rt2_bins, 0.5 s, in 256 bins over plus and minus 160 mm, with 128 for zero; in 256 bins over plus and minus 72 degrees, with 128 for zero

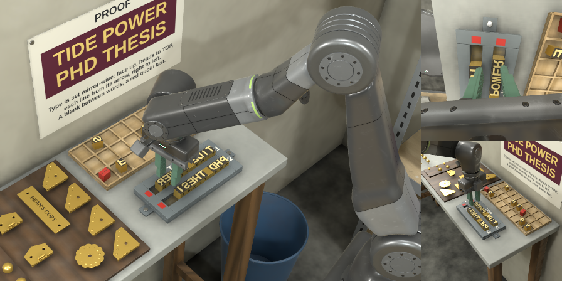R 528 107 56, 0 -1 -100, 100 2 0, 27. Camera -40 883 1149, 37 -60 -71, -80 -59 8

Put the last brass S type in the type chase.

0 229 129 129 125 128 205 192
